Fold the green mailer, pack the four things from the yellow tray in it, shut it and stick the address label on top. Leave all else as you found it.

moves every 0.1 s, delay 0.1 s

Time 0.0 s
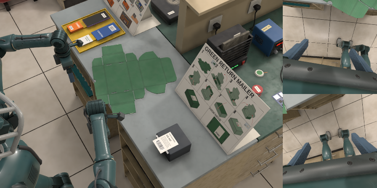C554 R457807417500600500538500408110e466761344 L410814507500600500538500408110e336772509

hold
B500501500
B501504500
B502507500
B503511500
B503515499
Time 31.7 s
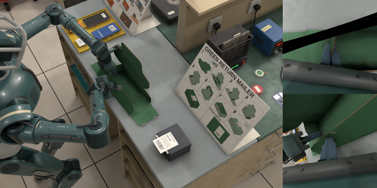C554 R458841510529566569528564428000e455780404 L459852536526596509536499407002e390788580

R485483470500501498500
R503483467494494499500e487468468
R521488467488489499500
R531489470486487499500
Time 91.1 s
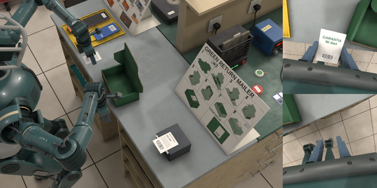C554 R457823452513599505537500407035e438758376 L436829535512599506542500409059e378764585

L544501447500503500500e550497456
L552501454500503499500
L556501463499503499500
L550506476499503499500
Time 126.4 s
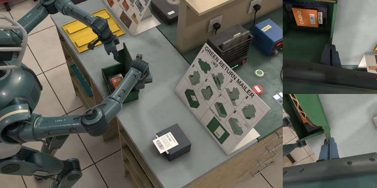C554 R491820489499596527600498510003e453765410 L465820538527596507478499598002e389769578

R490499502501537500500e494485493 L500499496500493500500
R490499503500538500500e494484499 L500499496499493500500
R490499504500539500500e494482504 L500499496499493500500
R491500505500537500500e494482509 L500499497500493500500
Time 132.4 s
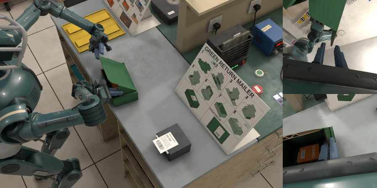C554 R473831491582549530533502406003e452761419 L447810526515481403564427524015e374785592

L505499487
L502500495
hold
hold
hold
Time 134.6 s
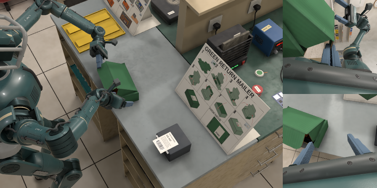C554 R475817473539578548585489448098e434745382 L444825521510513401456412484002e375780591

R492493512479474506500e522516517 L506513502512500466500e498492500
R491491512478472507500e523514526 L508511503513500465500e496494501
R491490512477471508500 L510509504513500465500e495496502
R492489512478470507500 L509506504511500470500e496498502
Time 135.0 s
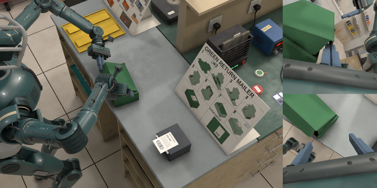C554 R472814478516593533598488486099e442749393 L447830522519524405422445471002e374778591

R493489512478471507500 L505502502506500483500
R493491515480474506500 L500499500500500499500
R491496523484479505500 L495497498493500516500
R489502532489486503500 L491494496488500529500
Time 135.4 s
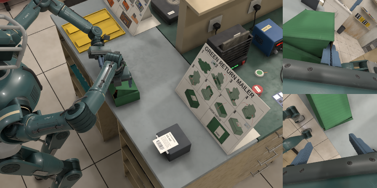C554 R469809484499600506596500527099e446748413 L448831523523526406414460468002e374777591

R487508542e500503550 L489491496486500536500
R485511549e497504549 L490488496485500537500
R484512551e495507548 L492487497486500535500
R484513549e494510546 L494489498489501529500
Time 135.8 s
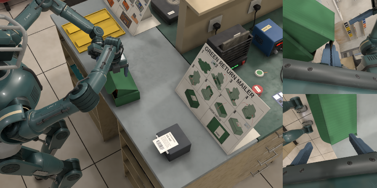C554 R463813502496600499594504535099e445750434 L445827521513516402446418479002e377775588

R486516543e494513541 L497495499494501516500
R490518533e495513532 L499499499498500506520
R495523517e499512517 L499500499499500501500
R499522505
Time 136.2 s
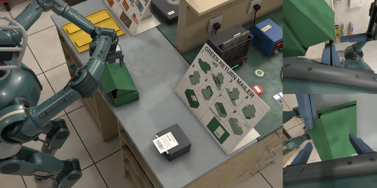C554 R458819518497600499594504534099e443755447 L443825521510511401465408486010e378774588

R501513499
R501504499
R500501499500499500500
hold
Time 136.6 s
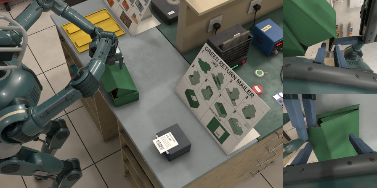C554 R458824519497600499594503534099e444756447 L443825521510510401464408487022e378775588

hold
R501500500
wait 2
L499498519
L497497535500499501500
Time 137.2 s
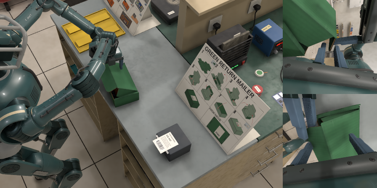C554 R458824518496600499594504535099e444756447 L443825521510510401464408487022e378775588

L499497537499497509500
L503498527497495518500
L507498519496492526500
L509499514496490531500e495499503
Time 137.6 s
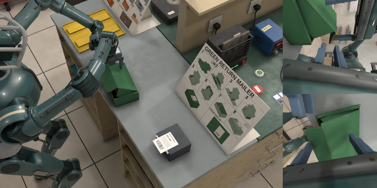C554 R458824518496600499594504535099e444756447 L444824535513510401481403487022e375774590

L510500511495489533500e493501504
L510501512495489533478e495500503
L511501512495490533500e498499501
L512500512495490532500e498499501
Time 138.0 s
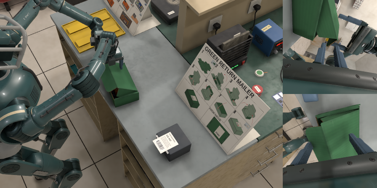C554 R459824518496600499594504535099e444756447 L448824540523512403528404495017e373774591

L512501511495489533500e501496499
L513501510495489533500e501497499
L514501510495489533500e505494496
L515502510495489533500e506496496
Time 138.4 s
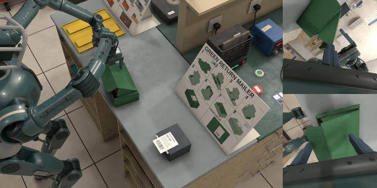C554 R458824518496600499594504535099e444756447 L453824544530518406569428508000e374772590

L515501510496490533500e507496495
L515501510495490533500e510496493
L515501510495489533500e511497493
L516503507495490531500e514499491
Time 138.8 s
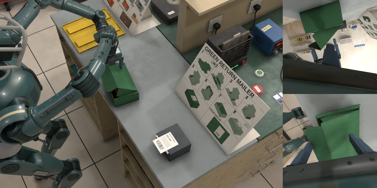C554 R458824518496600499594504535099e444756447 L458825548533526409590462522000e376771588

L521509501497494525500e522506485
L526515493498498518500
L531521485499503510500
L534524480499506503500
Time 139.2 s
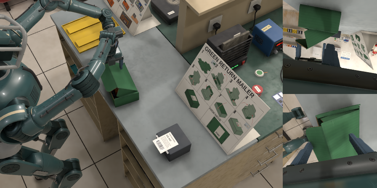C554 R458824518496600499594504535099e444756447 L467828549530534411595497531000e385774582

L530524475500506500500
L525523473500505499500
L517519473
L510517472
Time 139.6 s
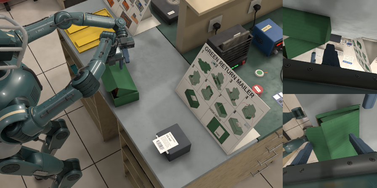C554 R458824518496600499594504535099e444756447 L480839538521534408597500522000e402794564

L507513473
L506513473500500500500
L505510481
hold
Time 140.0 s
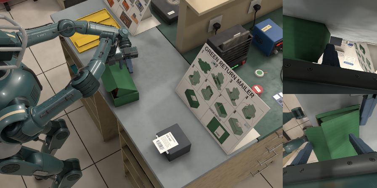C554 R458824518496600499594504535099e444756447 L482844526521534408597500522000e404796561

hold
hold
L500500500
R500501500500500499497
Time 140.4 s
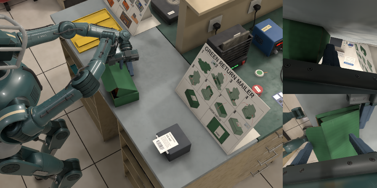C554 R458824518496600499594504535099e444756447 L483845526521534408597500522000e404796560

R502502500501500497500
R504503501502499495494 L500501499500499500500
R504504501502499495500
R502505501501500496488
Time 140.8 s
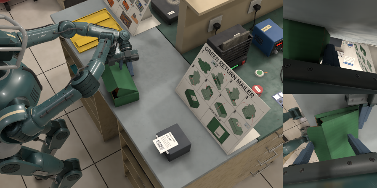C554 R459825519502600501593498536091e444755447 L483845526522534408597500523000e404795561

R502506500502500496500
R503507501503500494485
R504508501503500493500
R503508501502500494490
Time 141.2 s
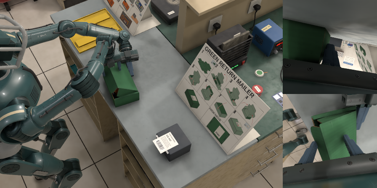C554 R460827519509600504593490536068e444754445 L483845525522534408597500523000e404795561

R504507501502500495491
R504506501501500496490
R504507501501500496500
R502507501501500497494
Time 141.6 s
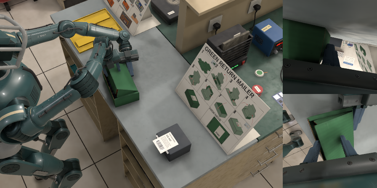C554 R461829520516598507592482535054e443753445 L483845525522534408597500523000e404795561

R502508500501500497500
R500508500501500496500
R499510499501500496500e497496502
R498510499501500497500
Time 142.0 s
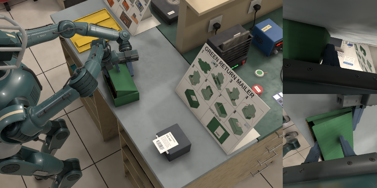C554 R462830520522597509591477534050e443752445 L483845525522534408597500523000e404795561

R498510499500500500500
R497509498498500503512
R495509498496500510500
R493508497493500517516
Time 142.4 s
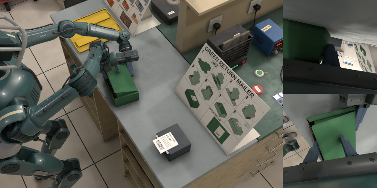C554 R460833519519598508592479534063e443753445 L483845525522534408597500523000e404795561

R493507497493500518500
R491507497494499515507
R491508497496499511500
R493509497497500507500
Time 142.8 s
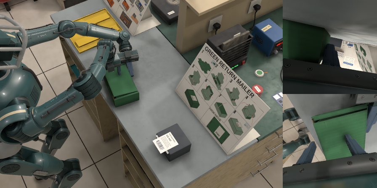C554 R457835518499600500593500536078e446760447 L483845525522534408597500523000e404795561

R495508498498500505500
R495508498497500505500
R496506499498500505500e500505504
hold
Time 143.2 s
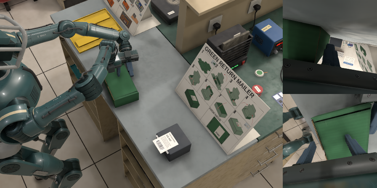C554 R457836518495600499593505535078e446762448 L483845525522534408597500523000e404795561

hold
hold
Re505513499
Re510525496
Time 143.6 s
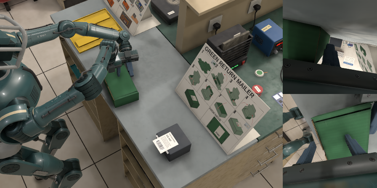C554 R457836518496600499593504535078e447762447 L483845525522534408597500523000e404795561

Re512532495
Re512537495
Re510539496
Re507538498
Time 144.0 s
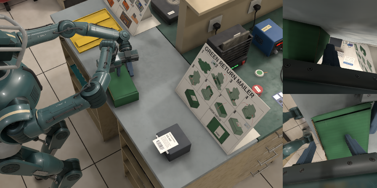C554 R457836517496600499593504535078e451774444 L483845525522534409597500523000e404795561

R496506500e504538500
Re503538502
Re499539503
Re497539505
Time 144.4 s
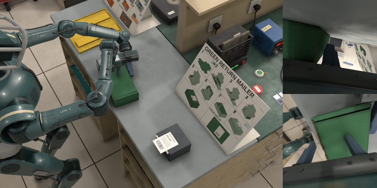C554 R457836517496600498594505535078e452788444 L483845525522534409597500523000e404795561

Re495536507
R497504500499499503460e494532506
R497493500499499503460e496512505
R498479498500499502460e502485499
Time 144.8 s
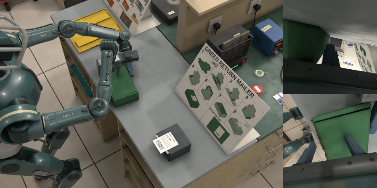C554 R456836517495600498593506535068e450798446 L483845525522534408597500523000e404795561

R509471488507496495462e512471474
R520473476514493487500e517477448 L500498501
R529477465519490482500 L499484508
R532479460522488479500 L497469516
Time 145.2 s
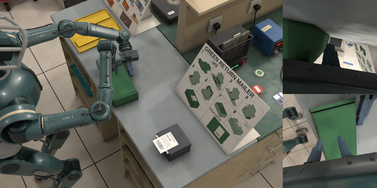C554 R463825509510598515589485543032e456790429 L483843526522534408597500523000e404794562

R536480456523487477500e499515414 L496460518501499500500
R538483453523487476500 L496463510502498501500
R540488451522488477500 L497469491505496501500
R540492448521489478500 L497477473508493502500
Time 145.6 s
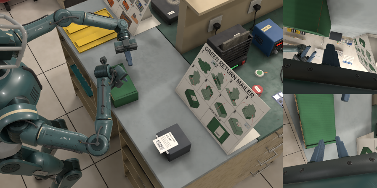C554 R478818490535580549568443546030e452796392 L481828530525537410596500527000e400778568

R539494447519490480500 L496479461510492503500
R537496447518491482500 L496481462509491503500
R535498448516491484500 L497488474506494502500
R532499450514492486500
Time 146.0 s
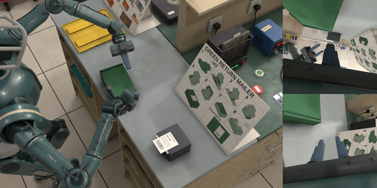C554 R493816468544554572544417535030e434799364 L480821516533548419593500537000e395759566

R529500453512494488500
R528501455510495490500e477501481
R526502454509496491500e481508487
R523504451508496491500e484508490
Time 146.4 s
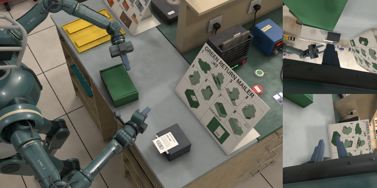C554 R505816449545536582529408525030e424799355 L480821516533549419593500537000e395760566

R520505446508496491500
R514508443507496493500
R508511441506497494500
R499512449504498495500e486506493
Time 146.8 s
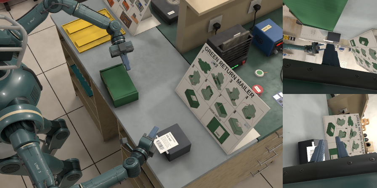C554 R511819425544524587518403517030e417800351 L480821516533549419593500537000e395759566

R493512461503499497500e483514494
R489512470e483521496
R488511472501499499500e483521497
R491509478e486514498
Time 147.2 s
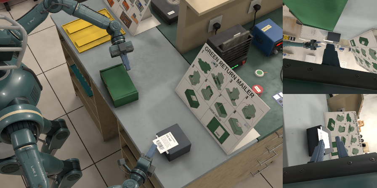C554 R508824411543520588515402515030e410806349 L480821516533549419593500537000e395760566

R495505489e493509500
R499500498500500500500e498502500
hold
hold
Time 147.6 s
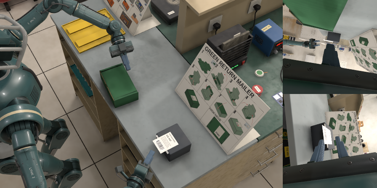C554 R507825408543519588514402514030e408808349 L480821516533549419593500537000e395760566

hold
hold
R504509505505500495500e501536514
R509518511509500491488e502569533
R511523516511500490500e506579549
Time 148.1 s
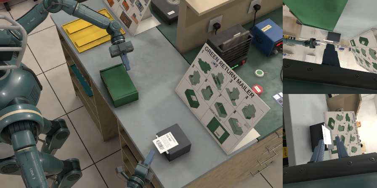C554 R508828410544511589508401508028e409822355 L480821516533549419593500537000e395759566

R511519516509500491500e509565555
R510512518505500495500e511542546
R510505518e511521530
R510500518
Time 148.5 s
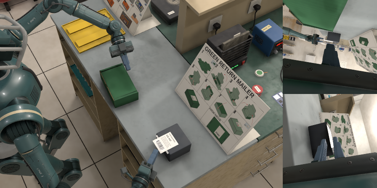C554 R513834417544500590500400500018e413841373 L480821516533549419593500537000e395759566

R509500516500500500482
R506500510
hold
R500500501
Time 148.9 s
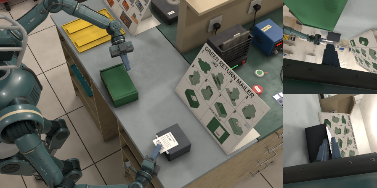C554 R515834421544500590500400500001e416841376 L480821516533549419593500537000e395759566

hold
hold
R500499500
R498491502
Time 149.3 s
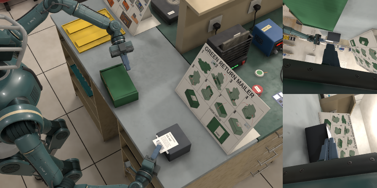C554 R515834421544500590500400500000e416841376 L480821516533549419593500537000e395759566

R495483506
R486481523499501501500
R477484538498502502500e482504491
R470487549498502503500e481503490
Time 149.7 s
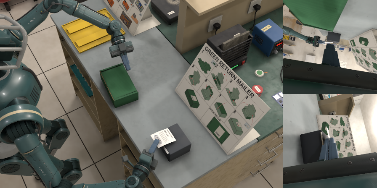C554 R510827430546502589501400502000e411842373 L480821516533549419593500537000e395759566

R469488550498501503500e485499489
R468489549498501503500
R467489548498501502500
R465492549498501502500
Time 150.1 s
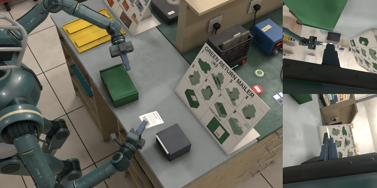C554 R497822451547507588505400505000e407840368 L480821516533549419593500537000e395759566

R464495549498501503500
R464499549498501503500e507497501
R465501549498501502500e504518522
R467504549498502502500e498536542
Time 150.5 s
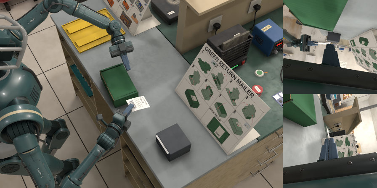C554 R481822471548511587509401508000e409841370 L480821516533549419593500537000e395759566

R468506549498502503500e493540552
R468507549498502503500e490536557
R468508550497502502500e487531558
R468508550497501502500e484525558
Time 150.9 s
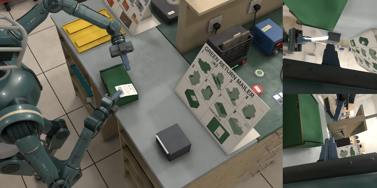C554 R468825492550515585513401510000e404856393 L480821516533549419593500537000e395759566

R470507547498501502500e482519554
R481505529
R493503511
L500500499
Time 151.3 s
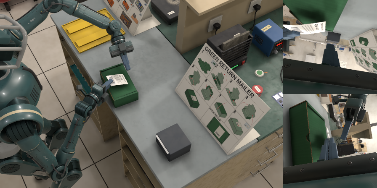C554 R459827505550518584514402512000e399861407 L480821516533549419593500537000e395759566

hold
hold
hold
R501500499
R501501499
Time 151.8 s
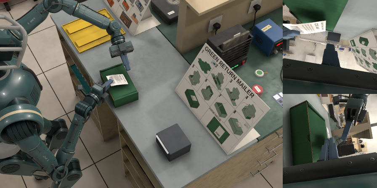C554 R460827505550518585514402512000e399861407 L480821516533549419593500537000e395759566

hold
hold
hold
R500504502500498500500 L495511499500499501500
